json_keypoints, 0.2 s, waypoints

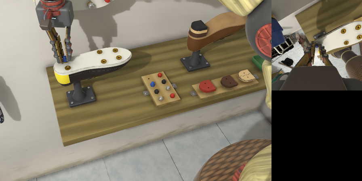R 681 260 194, 1 0 -100, -50 -87 0, 14. Camera -60 391 787, 61 -32 -72, -45 -89 1
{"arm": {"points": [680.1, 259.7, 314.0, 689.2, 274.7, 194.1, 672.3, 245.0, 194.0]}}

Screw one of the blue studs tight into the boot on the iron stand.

{"arm": {"points": [680.6, 258.0, 313.1, 692.4, 278.3, 193.3, 670.4, 239.7, 192.8]}}
